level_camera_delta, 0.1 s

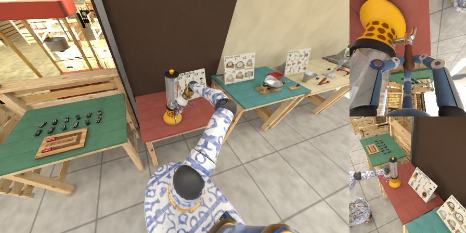R 6 670 676, -47 88 0, -47 -25 -85, 23, tips 0 -17 146, 18 10 146, -19 10 146. Base. Camera 874, 0 74 67, 100 0 0

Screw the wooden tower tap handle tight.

R500500500500502500484t500518490i474485483m526486484 B500500500
